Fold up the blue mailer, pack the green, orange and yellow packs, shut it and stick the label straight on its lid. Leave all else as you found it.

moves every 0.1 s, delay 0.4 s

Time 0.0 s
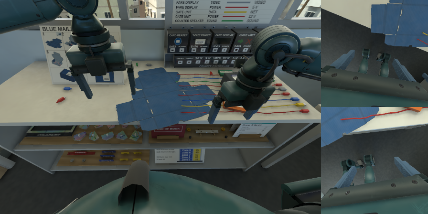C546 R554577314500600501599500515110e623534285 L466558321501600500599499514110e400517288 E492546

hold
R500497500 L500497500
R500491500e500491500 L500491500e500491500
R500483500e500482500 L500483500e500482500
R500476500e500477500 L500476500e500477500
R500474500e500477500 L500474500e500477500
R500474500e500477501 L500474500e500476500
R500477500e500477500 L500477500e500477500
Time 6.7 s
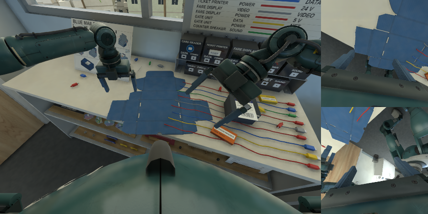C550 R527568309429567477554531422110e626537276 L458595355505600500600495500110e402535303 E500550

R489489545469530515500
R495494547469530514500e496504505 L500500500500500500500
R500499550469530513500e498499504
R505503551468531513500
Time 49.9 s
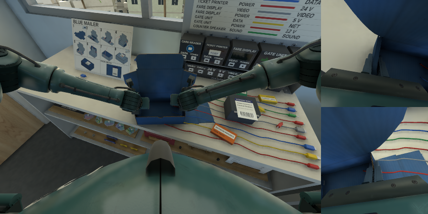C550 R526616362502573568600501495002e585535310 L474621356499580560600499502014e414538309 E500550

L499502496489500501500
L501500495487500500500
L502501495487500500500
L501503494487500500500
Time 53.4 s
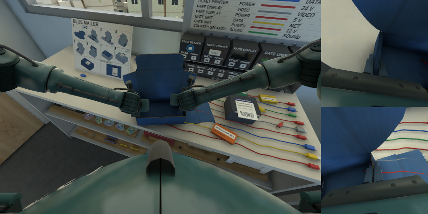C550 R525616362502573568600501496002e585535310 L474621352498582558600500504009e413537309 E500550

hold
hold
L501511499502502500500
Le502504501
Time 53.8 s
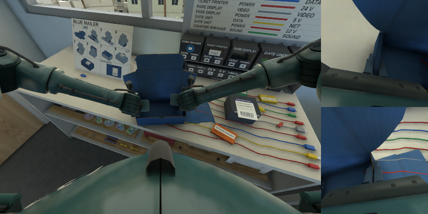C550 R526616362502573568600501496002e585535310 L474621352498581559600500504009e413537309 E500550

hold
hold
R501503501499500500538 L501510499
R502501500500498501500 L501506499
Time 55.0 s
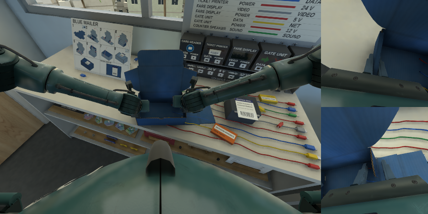C550 R526615358496574568600503502040e590534308 L475620352500580560600499502009e413536308 E500550

hold
hold
R500501501500500500460
hold
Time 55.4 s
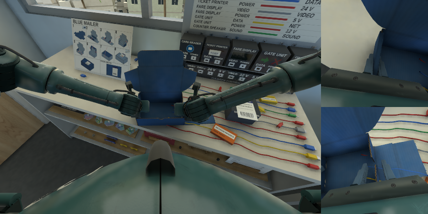C550 R527614346497576565600501504040e592533307 L475621352499580560600499502009e413537308 E500550

hold
hold
hold
hold
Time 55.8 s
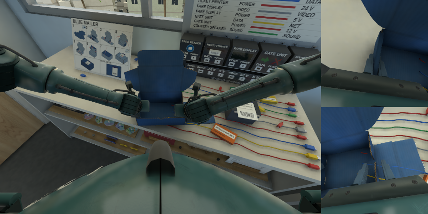C550 R527614344497577564600500504034e593533307 L475620352499580560600499502009e413537308 E500550

hold
hold
hold
hold
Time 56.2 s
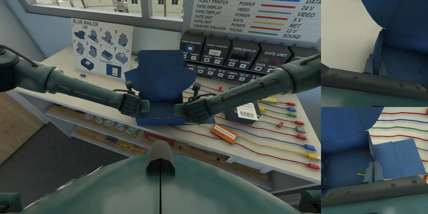C550 R527614345497577564600500504003e593533307 L475620352499580560600499502009e413537308 E500550

hold
R500502501496500500500
R500504503492500500500
R499505503490499500500
R499504503491499500500
R499502502495500500500 L498505500
L498508500
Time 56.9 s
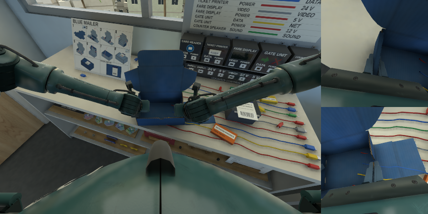C550 R527614345497578563600500504002e593533307 L475620352499580560600499502009e413537309 E500550

L498510500
L498511500
L498511500
hold
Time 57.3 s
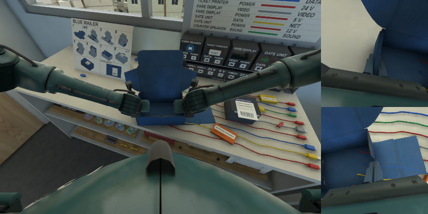C550 R527616346497585553600500504002e592531307 L475621352499581559600499502009e413537308 E500550

hold
hold
hold
hold
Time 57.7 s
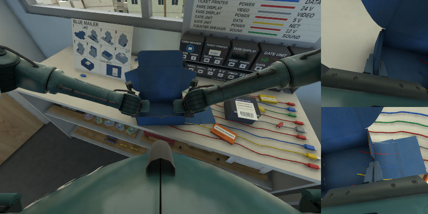C550 R527616346497584553600500504002e592531307 L475621352499581559600499502009e413537309 E500550

hold
R499501502
hold
hold
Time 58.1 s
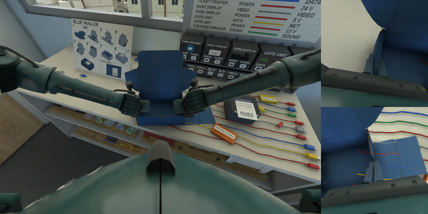C550 R527615346497584553600500504002e592531307 L475621352499580559600499502009e413537309 E500550

R499500502500500500500
hold
hold
L499505500500500501490
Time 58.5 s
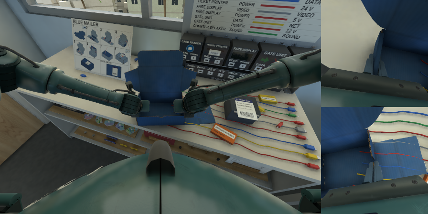C550 R527616346497585553600501504002e592531307 L475621352499580559600499502009e413537309 E500550

L500500500
L501499500499500500500
R499500500500501500540
R498500500500501500540
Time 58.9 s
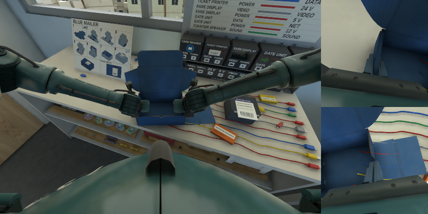C550 R526616346497585553600500505002e592531307 L475621352499581559600499502009e413537309 E500550

R497501501500500499538
R498500507501500499500
R499500515502501500500
R500500525504501500500e494501503
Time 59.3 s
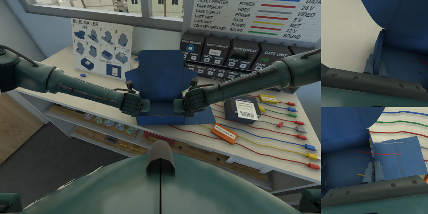C550 R526615346497585553600501504011e592531307 L475621352499581559600500502009e413537308 E500550

R500499532504501500500e491500504
R499498529504501500500e493499503
R500499520503501501460
R502500510502500500460
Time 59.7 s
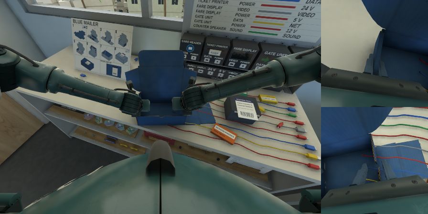C550 R525616351498584554600500504044e590532308 L475621352499581558600500502009e414537309 E500550

R503500504501500500460
hold
hold
hold
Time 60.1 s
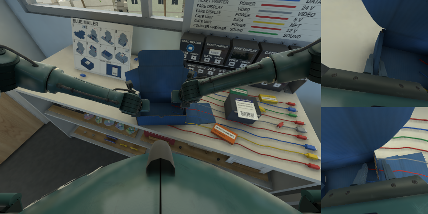C550 R525615361498581559600501502037e587532309 L475620352499581558600499502009e413537308 E500550

hold
R498502498503500500500
R498504496507499500500
R499506496509499500500
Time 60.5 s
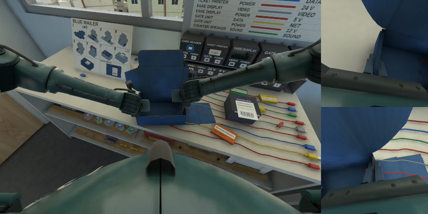C550 R526615362499581559600500502003e588532309 L475621352499581558600500503009e413537308 E500550

R498507496508499500500
R498506497504499500500
L502500500500501500500
hold
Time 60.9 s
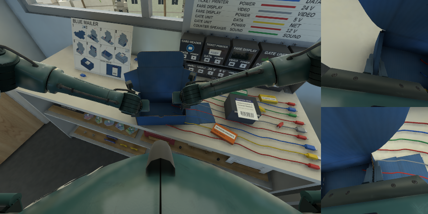C550 R526615361499576565600500502002e588533309 L474621352499581559600500503009e413537308 E500550

hold
L502503500500501500508
L502506500
L502508500e505502502
L502510500
L502511500
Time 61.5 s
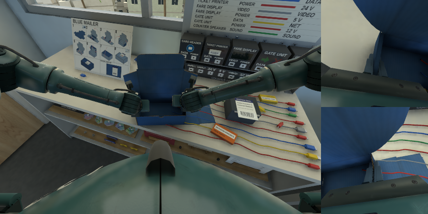C550 R526615361499572569600501502002e589536309 L474621352498581559600500503009e413537309 E500550

hold
hold
hold
hold
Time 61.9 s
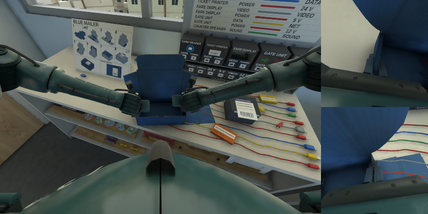C550 R526616361499572569600500502002e589536309 L474621352498581559600500503009e414537309 E500550

hold
hold
hold
hold
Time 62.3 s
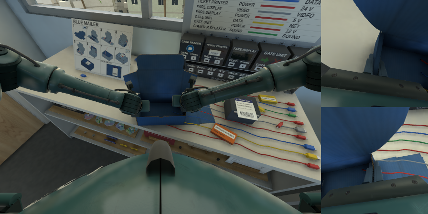C550 R526616361499572569600500502002e589536309 L474621352498581558600500503009e414537309 E500550

L502512502
L502513503
L502515504
L501516505
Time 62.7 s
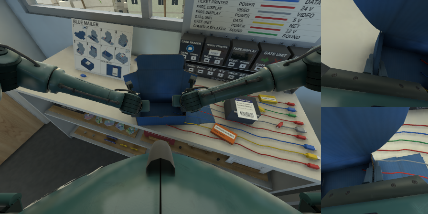C550 R526616361499572569600500502002e589536309 L474621352498581558600500503009e414537309 E500550

L501516505
hold
hold
L501516505501500500490
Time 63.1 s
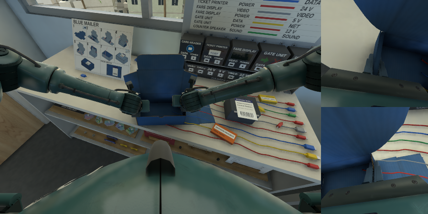C550 R526616362499572569600500501002e589537309 L474622353498581558600500503010e414537310 E500550

L501517505
hold
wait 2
R498506498499499500524 L501509503
L501501501
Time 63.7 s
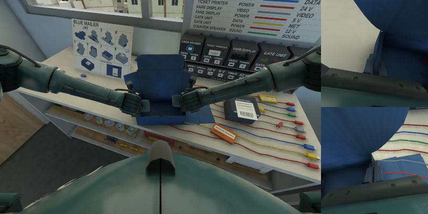C550 R526616362499572569600500501002e589537310 L474622353499582558600500503009e414537310 E500550

L501498500500500500500
R500498500 L500496500
R500493497 L500497500499500500500
R500488494e502488499
R501478489499500500500
R501471484497499501500
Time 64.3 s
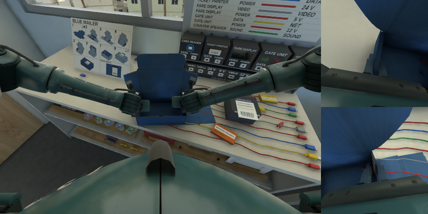C550 R526617360498573569600500502022e589537308 L475621352499582558600500502009e414537308 E500550

R504469485493498504500
R507472489488496507474 L499500500
R510480495482494510500 L492500503
R513490501477492513500e528491479 L484500505
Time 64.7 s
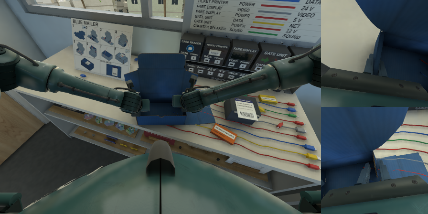C550 R526612357498573568600500502026e590533308 L475621352499582557600500502009e414537308 E500550

R517500506475492516500e530514480 L475500509
R519507507477493517500e526530484 L469500510e473504486
R514507504485495512500e514521491 L465500512
R507505501493497506500e506511496 L464501511
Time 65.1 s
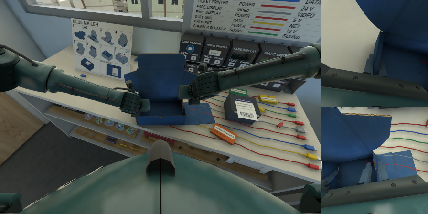C550 R529601352487583555599510507015e600524301 L473621352499582557600500502009e413537308 E500550

R513513500490498508500e507518495 L471500509
R525526502484497514500e507529495 L479500507
R528534503483497517500 L490501504500499498500
R522535502486497515500 L496501501500499496500
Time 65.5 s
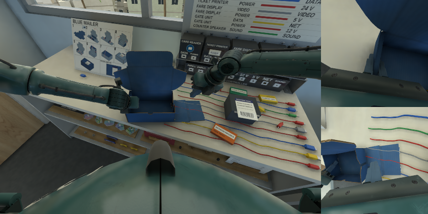C550 R536601355465590526594534510000e610530294 L461620356499582557600500502009e402537303 E500550

R513532500490498511500 L499500499500500495500
R505528500495499507500 L499500500500501495500
R500520500498500504500
R498513499 L500500500500500498500
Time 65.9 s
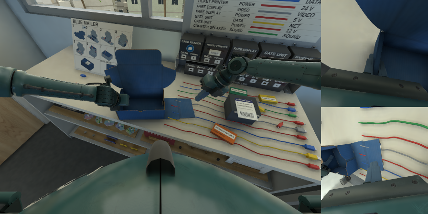C550 R544610356449586508586551506000e612541292 L452621359500582557600499503009e397536299 E500550

R498506500500500501500
R499502500
hold
hold
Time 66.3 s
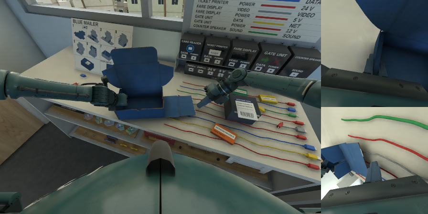C550 R547622357439579499579561502000e610551293 L452621359505582557600493502009e394536297 E500550

hold
hold
hold
R500500499
hold
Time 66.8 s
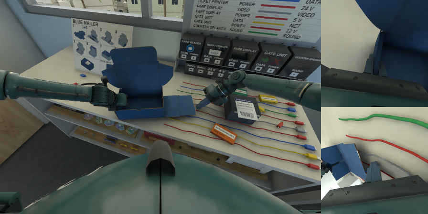C550 R547623356438578499578562502000e610553293 L452621359505582557600492502009e394536297 E500550

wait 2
R492500500
R483499500
R479499500
R482497500e494496506
R487488500500500503500e499495502
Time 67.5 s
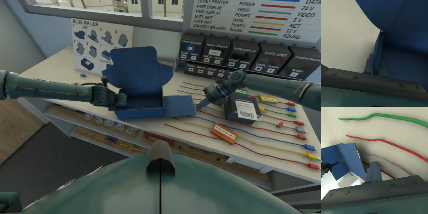C550 R547623356438578499578562502000e610553293 L452621359505582557600492502009e394536297 E500550

R488478500500500508540e504496497
R488477499500500511540
R488481499500500512540
R486486500500500512540
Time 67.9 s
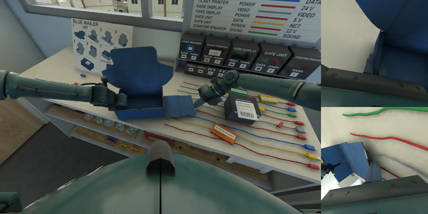C550 R540623356438578498578562502000e607552295 L451621359505582557600492502009e394536297 E500550

R483491500500500512540
R479498499499500511532
R475504498499500510500
R475509498500500507500
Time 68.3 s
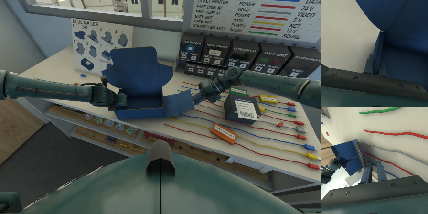C550 R536614356428570499569572502019e609552294 L451621359505582557600492502009e394536297 E500550

R478511499500500504500
R481509500
R483506500e491501506
R484502500
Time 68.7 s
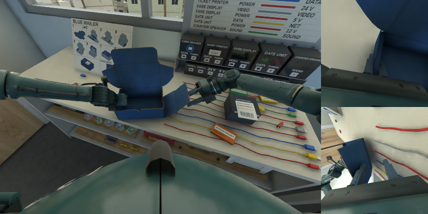C550 R528612356418557498557582501055e607558294 L451621359505582557600492502009e394536297 E500550

R485498500
R488493499 L502500500500500502500
R490488500 L502499500500500504500
R489485500500500497500 L501499500500500505500
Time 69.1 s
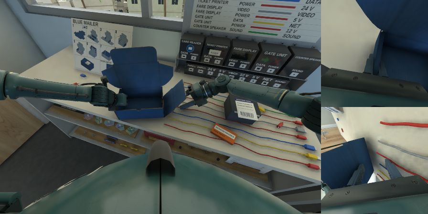C550 R520616356416554498554584501060e603561296 L451621359505582557600492502009e394536296 E500550

R487483500501500494500 L500501500500500506500
R484485500501500492500 L500501500500500505500
R483489500500500491500
R481491500500500489500e483476516
